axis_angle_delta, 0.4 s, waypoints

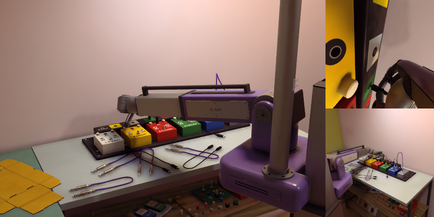R 766 -197 82, -36 -80 -47, 92 -38 -6, 0, tips 16 37 104, 19 56 103, 7 32 70, -8 29 64, -17 31 56. Base. Camera -507 1215 797, 61 -72 -34, -77 -64 -2

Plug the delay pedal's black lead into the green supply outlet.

position: -0.3 -0.3 -1.4; rotation: 0.17 0.97 -0.14 0.2; gripper: 0.0; thumb: 0.4 2.1 -1.5; index: 0.5 -1.8 -1.5; middle: 0.0 0.0 0.0; ring: 0.0 0.0 -0.1; little: 0.1 0.0 0.1
base: 0.0 0.0 0.0
